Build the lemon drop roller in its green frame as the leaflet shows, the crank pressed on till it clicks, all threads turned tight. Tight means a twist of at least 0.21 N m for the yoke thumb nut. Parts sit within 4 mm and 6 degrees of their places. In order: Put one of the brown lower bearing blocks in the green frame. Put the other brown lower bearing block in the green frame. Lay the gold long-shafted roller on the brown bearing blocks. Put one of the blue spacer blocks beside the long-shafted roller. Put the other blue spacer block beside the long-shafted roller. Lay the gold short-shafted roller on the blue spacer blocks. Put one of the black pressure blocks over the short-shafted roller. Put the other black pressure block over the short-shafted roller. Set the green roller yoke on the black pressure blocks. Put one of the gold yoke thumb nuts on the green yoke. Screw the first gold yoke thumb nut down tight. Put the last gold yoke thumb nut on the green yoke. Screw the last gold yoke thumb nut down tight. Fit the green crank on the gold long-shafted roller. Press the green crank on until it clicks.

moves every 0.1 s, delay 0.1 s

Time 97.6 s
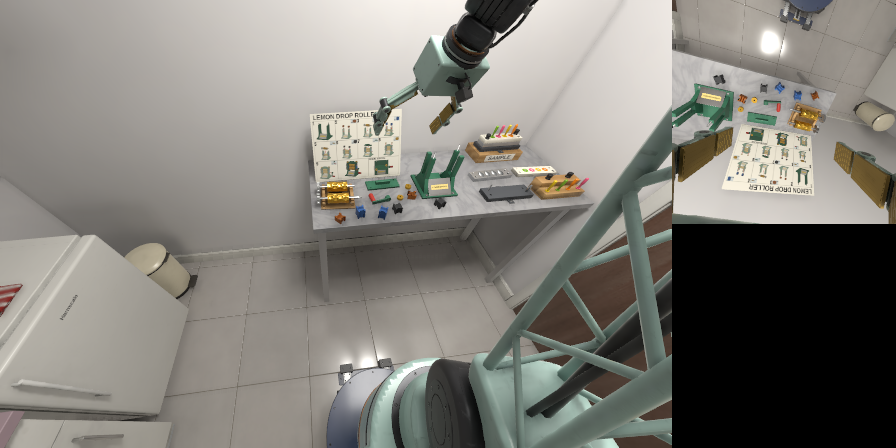C550 R551588417479590537404488473176e557442291

hold
B495500500
B483500500
B468500500
B457500500
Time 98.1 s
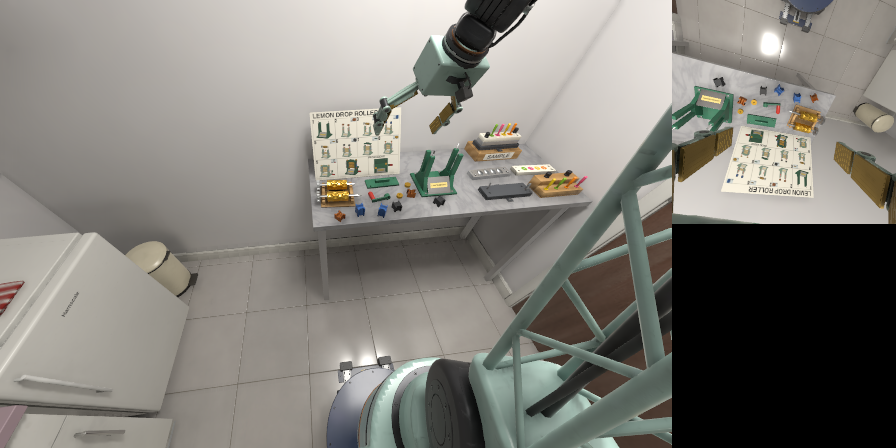C550 R551589417479591536404488473176e557443291

B456500500
B463500500
B478500500
hold
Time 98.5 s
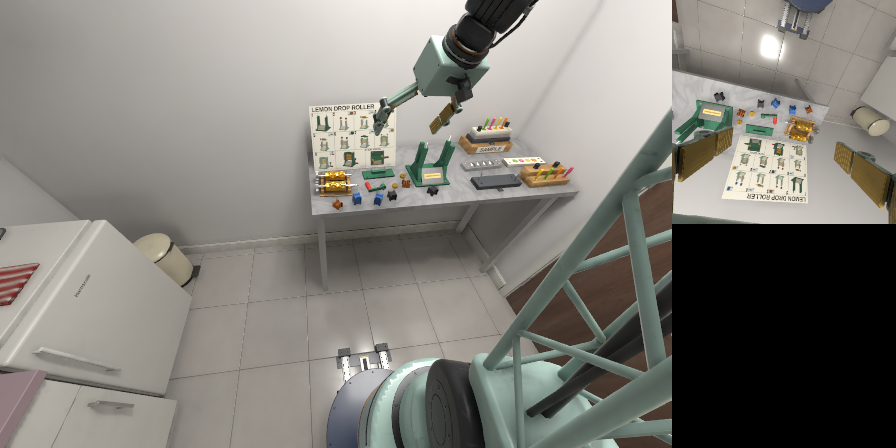C549 R550588417479590537404488473176e557442291

hold
hold
hold
hold
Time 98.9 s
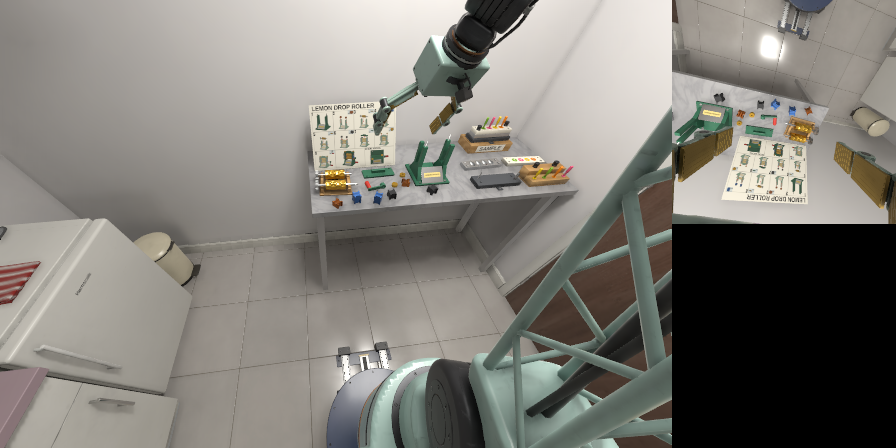C550 R551588417479590537404488473176e557442291

hold
R496507501500498502460
R491516503499495504460
R484530506499491508460
R478540507499488512500
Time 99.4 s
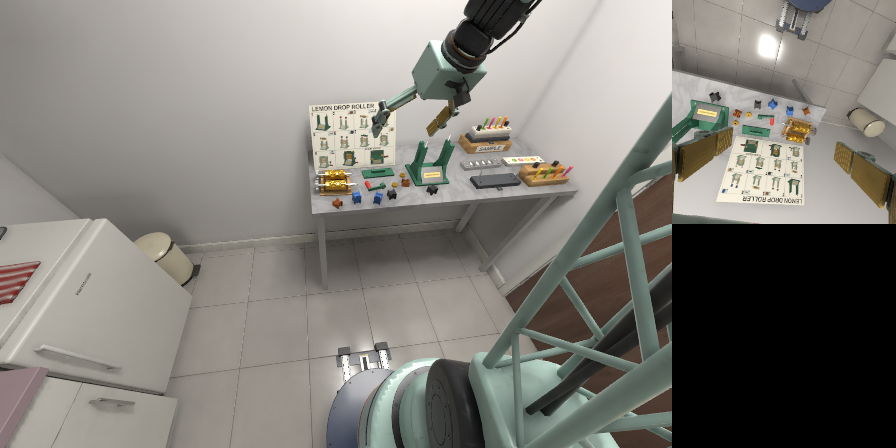C550 R548593418473590535406484469172e559445299

R476545508501488514460
R476545508503489514460
R475545508506490514460
R476545508507492513460
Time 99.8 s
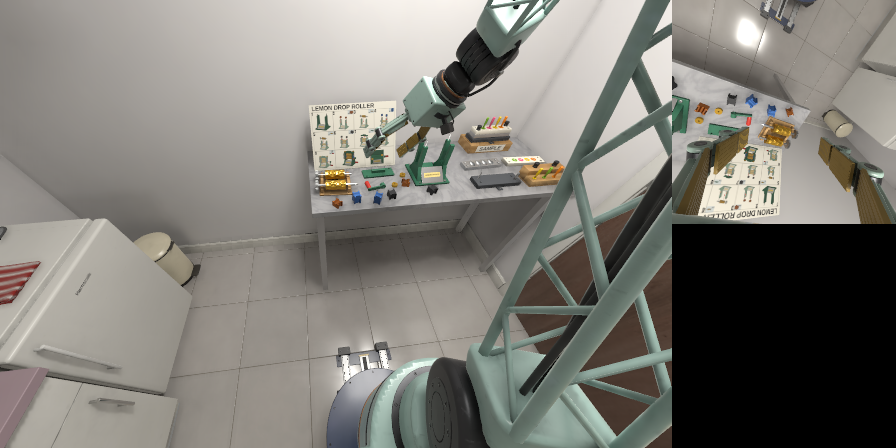C550 R537612421452583529418469453117e565455323

R477545508508494512460
R476544508510495511460
R476545508512496508461
R476546508513497505500
